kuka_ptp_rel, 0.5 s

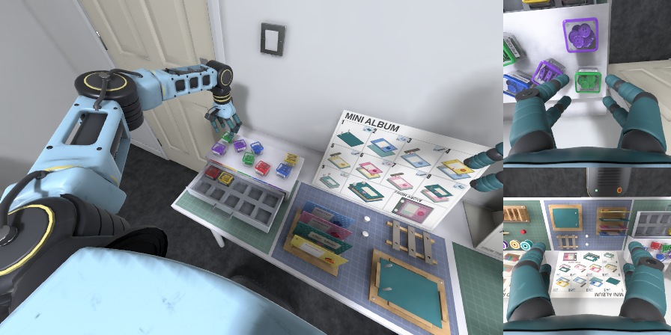R joints 157 52 -120 109 -46 103 141, 356 -220 1231, 0 0 -100, 0 100 0, 112, tips 19 -66 131, 19 66 131, -19 66 131, -19 -66 131. L joints 95 47 -109 62 100 -78 -82, 574 379 925, 0 0 -100, 9 100 0, 49, tips 19 33 130, 19 -33 131, -19 -33 131, -19 33 131. Torso joints 705. Base. Head 27 52. Camera 121 34 1398, 55 28 -79, 45 -89 0

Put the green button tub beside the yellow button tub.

R: PTP_REL {A1 -0.02, A2 0.14, A3 -0.07, A4 0.29, A5 -0.09, A6 -0.16, A7 0.08}
L: PTP_REL {A1 -2.28, A2 -1.34, A3 -1.82, A4 -1.89, A5 0.83, A6 3.64, A7 -1.26}
L: GRIP(39.7)
L: SET_thumb({thumb_x 0.0, thumb_y -4.2, thumb_z 0.0})
L: SET_index({index_x 0.0, index_y 5.1, index_z 0.0})
L: SET_middle({middle_x 0.0, middle_y 5.4, middle_z 0.0})
L: SET_ring({ring_x 0.0, ring_y -4.7, ring_z -0.1})
SET_torso({t1 1.4})
